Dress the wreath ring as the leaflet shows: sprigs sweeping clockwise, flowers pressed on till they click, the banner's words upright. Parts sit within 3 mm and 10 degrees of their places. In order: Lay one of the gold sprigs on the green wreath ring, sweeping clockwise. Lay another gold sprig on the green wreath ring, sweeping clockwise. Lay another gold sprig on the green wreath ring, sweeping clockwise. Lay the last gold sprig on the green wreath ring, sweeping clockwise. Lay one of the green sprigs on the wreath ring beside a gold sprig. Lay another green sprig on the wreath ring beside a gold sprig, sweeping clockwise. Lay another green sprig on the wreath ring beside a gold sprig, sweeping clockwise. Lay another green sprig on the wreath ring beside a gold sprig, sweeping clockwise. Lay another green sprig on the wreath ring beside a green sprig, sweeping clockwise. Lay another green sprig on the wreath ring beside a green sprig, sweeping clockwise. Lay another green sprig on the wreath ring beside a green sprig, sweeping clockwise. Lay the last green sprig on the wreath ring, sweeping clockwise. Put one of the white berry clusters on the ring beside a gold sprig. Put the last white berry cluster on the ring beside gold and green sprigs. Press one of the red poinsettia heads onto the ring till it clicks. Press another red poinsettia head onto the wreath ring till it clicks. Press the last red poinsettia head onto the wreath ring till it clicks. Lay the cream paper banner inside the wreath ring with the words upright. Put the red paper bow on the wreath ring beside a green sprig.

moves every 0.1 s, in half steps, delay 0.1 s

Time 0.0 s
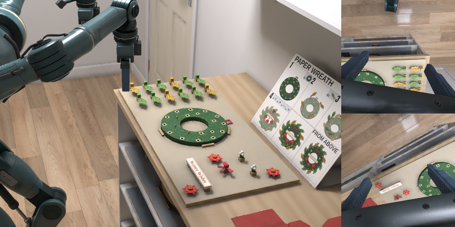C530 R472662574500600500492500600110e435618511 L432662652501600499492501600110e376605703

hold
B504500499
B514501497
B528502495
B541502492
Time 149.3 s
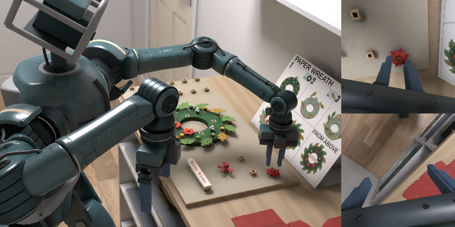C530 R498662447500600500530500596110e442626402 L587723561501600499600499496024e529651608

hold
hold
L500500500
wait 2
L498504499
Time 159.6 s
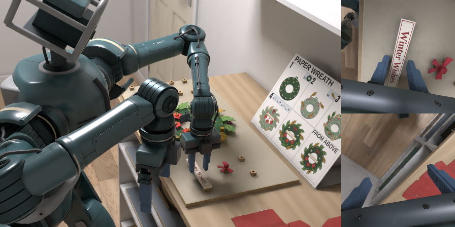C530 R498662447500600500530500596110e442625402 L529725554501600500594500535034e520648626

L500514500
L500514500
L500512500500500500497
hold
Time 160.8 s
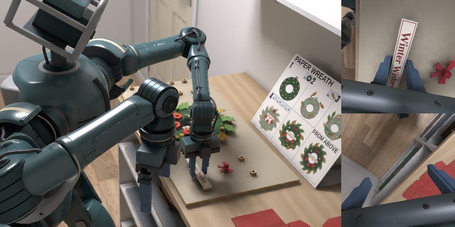C530 R498662447500600500530500596110e442625402 L528728554501600499594500535025e520650625

L499500502500500500497
hold
L500500500500500500497
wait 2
L500496500
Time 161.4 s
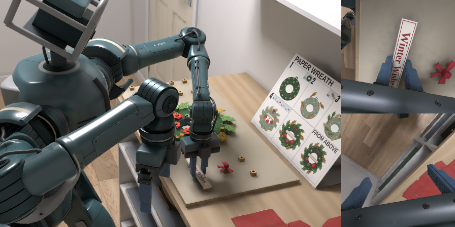C530 R498662447500600500530500596110e442625402 L528728554501600499594500535023e520650625

L500492500
L500484500
L500478500
L500470500
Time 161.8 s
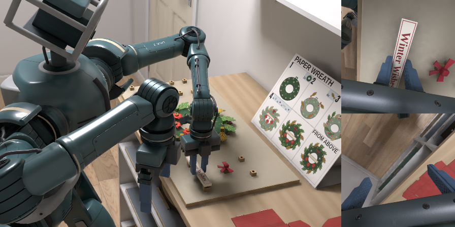C530 R498662447500600500530500596110e442625402 L528726554501600499594500535023e520649626

L500462503e494478505
L502460520
L501464544
L499478573
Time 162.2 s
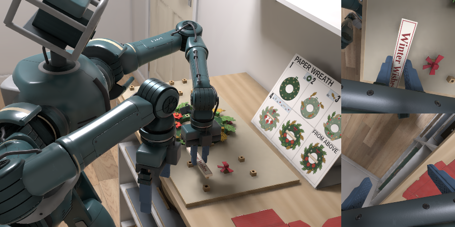C530 R498662447500600500530500596110e442625402 L529718558501600499594499535023e518645628

L499490596
L500496611
L499498618
L499500618
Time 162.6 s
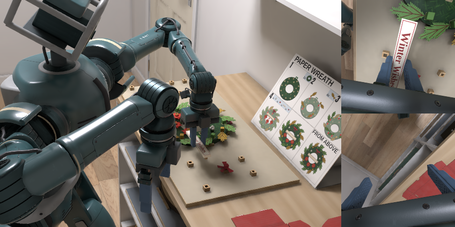C530 R498662447500600500530500596110e442625402 L528715579501600499594500535023e500649645

L499500621502498501500
L501500620
L501502620e404536522
L499508616e412534515
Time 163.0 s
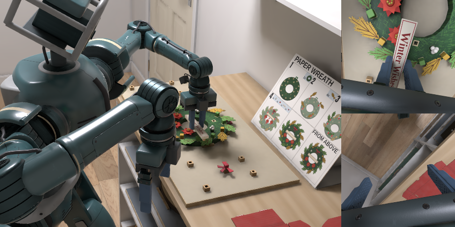C530 R498662447500600500530500596110e441625402 L528715605501600499593500536023e476656657

L499516603e431528507
L502526582
L501532557
L499526530
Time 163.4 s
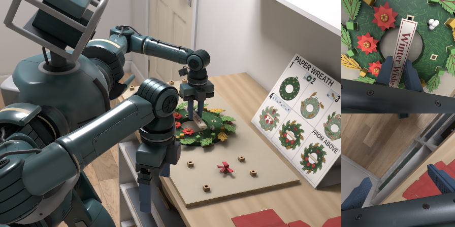C530 R497662447500600500530500596110e442626402 L528720626501600499593500536023e461662659

L500516510
hold
hold
hold
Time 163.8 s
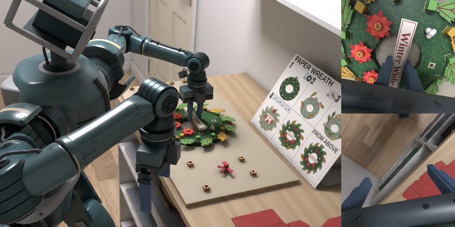C530 R498662447500600500530500596110e442626402 L528723628501600500593500536023e459662659

hold
L500502497
hold
L500506497
L500510500
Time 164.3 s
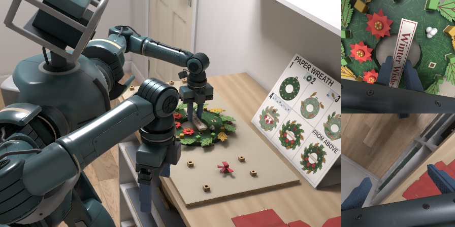C530 R498662447500600500530500596110e442626402 L528723628501600500593499536023e459662659

L500512500
L500512500
L500512500
L500512500
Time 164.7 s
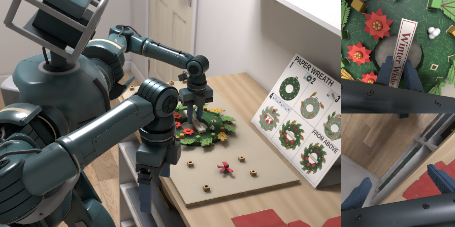C530 R498662447500600500530500596110e442626402 L528726628501600500593499536023e460662659

L500510500
hold
L500502500
hold
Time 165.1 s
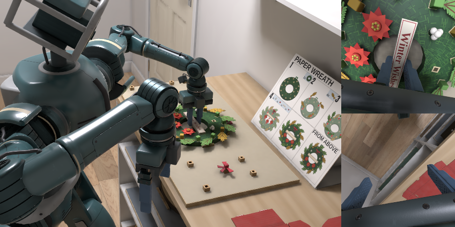C530 R498662447500600500530500596110e442626402 L528727628501600500593499536023e460661659

hold
L500500500500500500509
hold
hold
hold
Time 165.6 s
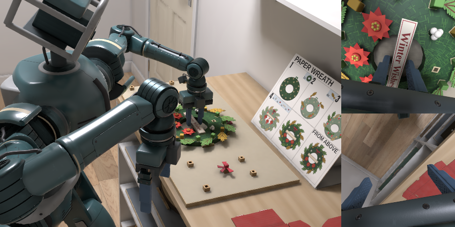C530 R498662447500600500530500596110e442626402 L528727628501600500593499536032e460661659

L500496500
L500480500
L501466498500500500490
L506462482
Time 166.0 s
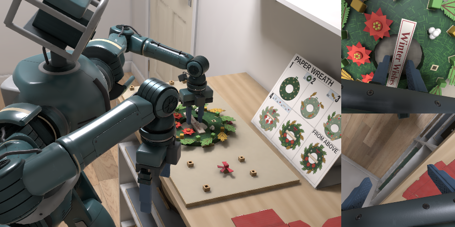C530 R498662447500600500530500596110e442626402 L528725628501600500593499536032e460661659

L512464461
L522478436
L531490415
L535498400
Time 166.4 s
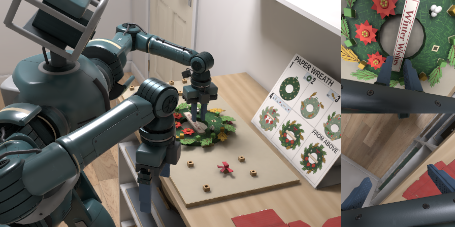C530 R497662447500600500530500596110e442626402 L531718617501600500593499536022e466660658

L537500397
L538500393
L538500393e606464448
L537500394e601460439
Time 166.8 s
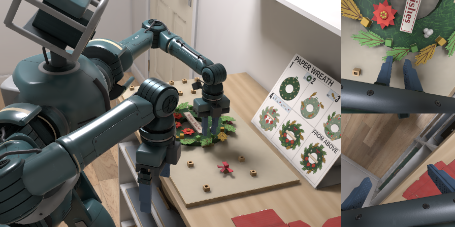C530 R498662447500600500530500596110e442626402 L540718594500600500593500536022e489653652

L537500397e595466430
L536502399
L534506405498502499500
L527510427
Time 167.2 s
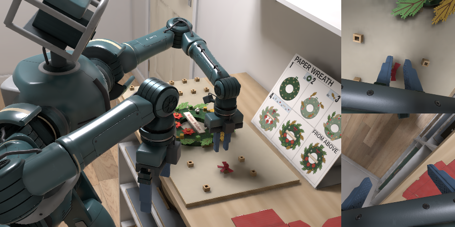C530 R498662447500600500530500596110e442626402 L547719572500600500593500536022e510646637

L517512449498500499500
L508512476
L502510494
hold
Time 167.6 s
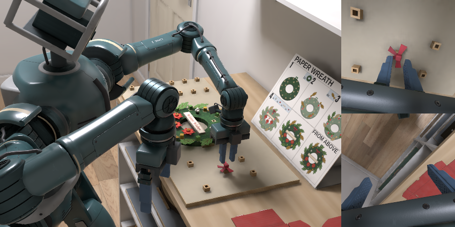C530 R498662447500600500530500596110e442626402 L551721562501600500593500536022e518646628

hold
hold
hold
L502510501
L502520501500500500492
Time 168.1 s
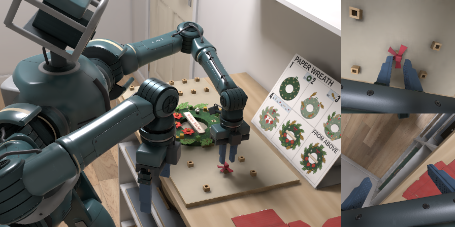C530 R498662447500600500530500596110e442626402 L551721563501600499593500536022e518646628

L500522500
L500518500
hold
L500502500
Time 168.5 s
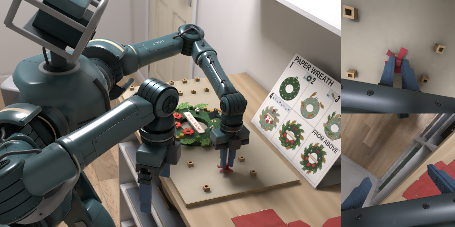C530 R498662447500600500530500596110e442626402 L551726563501600499593500536014e519648627

hold
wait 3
L500502500500500500497
hold
hold
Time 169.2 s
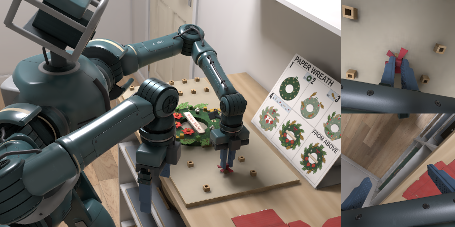C530 R498662447500600500530500596110e442626402 L551726563501600499593500536013e519648627

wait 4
L500498500
L500494500
L500484500
L500476500
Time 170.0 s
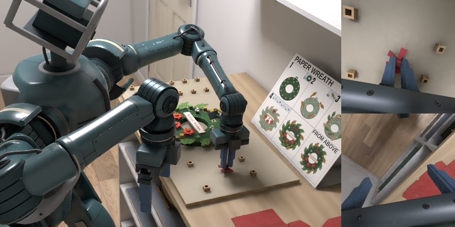C530 R498662447500600500530500596110e442626402 L551725563501600499593500536012e519648627

L500468500
L500464503
L500462520e484482518
L498464542
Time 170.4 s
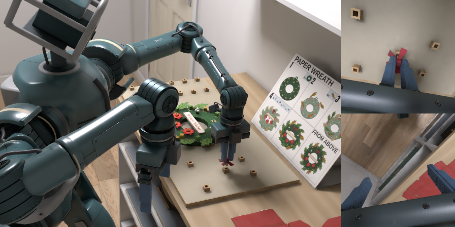C530 R498662447500600500530500596110e442626402 L551719563501600499593500536011e518646628

L496476570
L493490593
L494498609
L493500616
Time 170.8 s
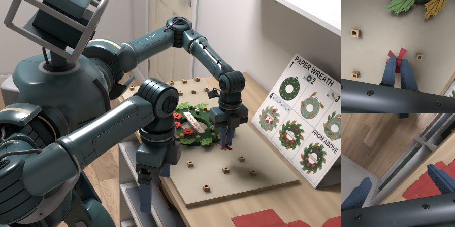C530 R498662447500600500530500596110e442626402 L550714577501600499593500536011e508646639

L492500618
L493500616
L492500618
L492502618
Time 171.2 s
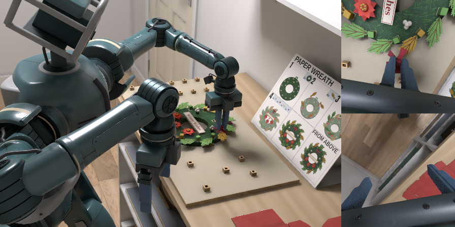C530 R498662447500600500530500596110e442626402 L548713603501600499593499536011e490652651

L494508612
L494516602
L494526579
L497532556e478512503
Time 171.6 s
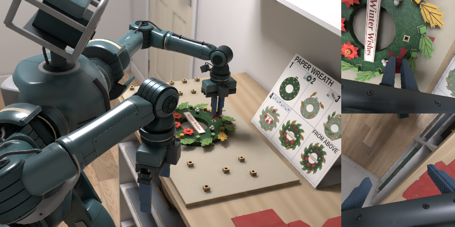C530 R498662447500600500530500596110e442626402 L547715627501600499593500536011e477656656

L498526529e492510501
L501514506
L500506500
hold
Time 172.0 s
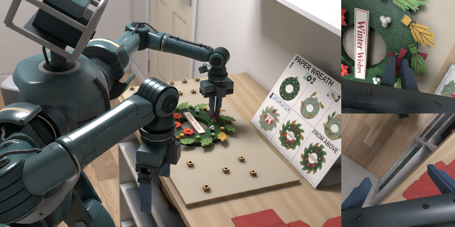C530 R498662447500600500530500596110e442625402 L546721635501600499593499536011e474658657

hold
hold
L501500498
L500502497500498503500
L500506497
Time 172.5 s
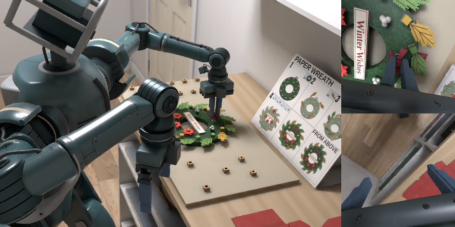C530 R498662447500600500530500596110e442626402 L546721635501600499593499536011e474658657

L501510498
L500512500
L500510500
L500510500
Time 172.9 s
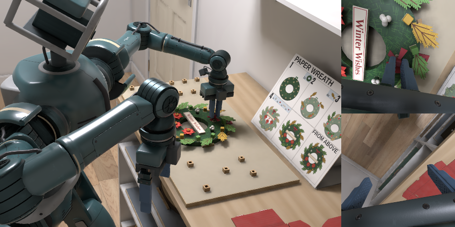C530 R498662447500600500530500596110e442626402 L546723634500600500593500536011e475657657

L500512500
L500512500
L500508500
hold
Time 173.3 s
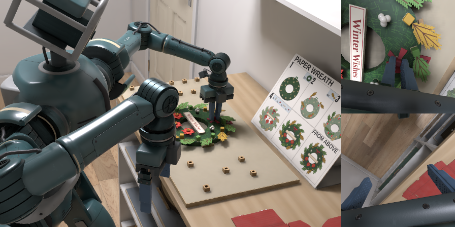C530 R498662447500600500530500596110e442626402 L546725634500600500593500537012e476657657

hold
L500502500500500500510
hold
hold
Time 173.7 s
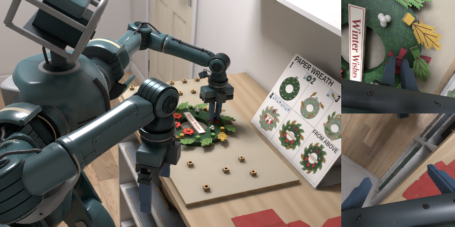C530 R498662447500600500530500596110e442626402 L546726634500600500593500537016e476657657

hold
L500496500
L500482500
L498466503500498500504
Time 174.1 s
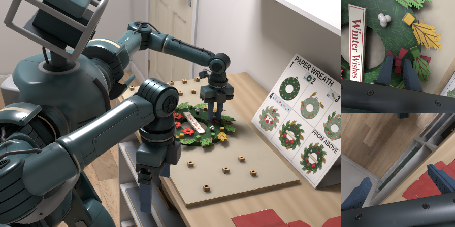C530 R498662447500600500530500596110e442626402 L546725634500600500593500537022e476657657

L486460515500494500500
L474460530500486500500
L457464552500476500500
L440464570500470500500e427534506
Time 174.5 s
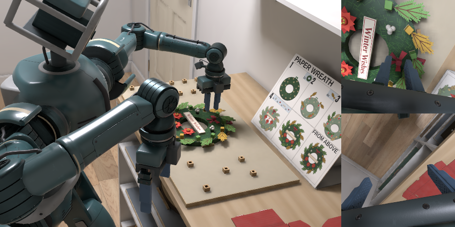C530 R498662447500600500530500596110e442626402 L542716639500600499590500543026e471659658

L429464582500464500500
L424464588500462500500
L424466588502462501500e427508496
L424466588502462501500e434482497
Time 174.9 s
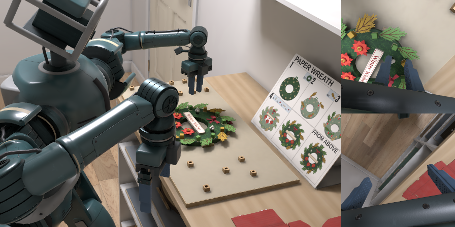C530 R498662447500600500530500596110e442626402 L526709657501600499575500566026e454665658

L426472585500462503500e437464496
L434480578502466501500e447470494
L451488560502474501500
L464496543502482501500
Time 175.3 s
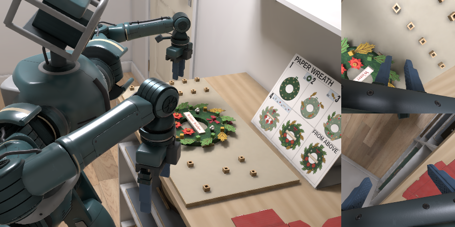C530 R498662447500600500530500596110e442626402 L511703675500600500555500584026e440661657

L482500519502490501500
L495500506
L500500500500500500500
hold
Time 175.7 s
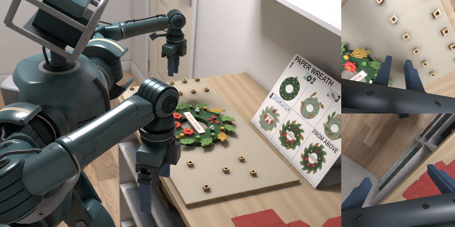C530 R498662447500600500530500596110e442625402 L508703679500600500549500587026e437660656

hold
hold
hold
hold
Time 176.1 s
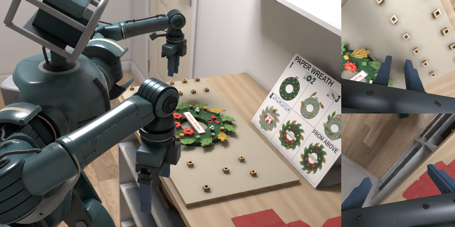C530 R498662447500600500530500596110e442625402 L508703679500600500550500587026e437660656

hold
hold
hold
hold
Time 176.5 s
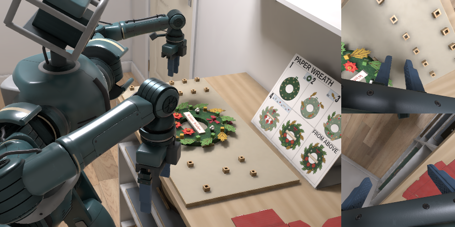C530 R498662447500600500530500596110e442625402 L508703679500600500550500587026e437660656

done
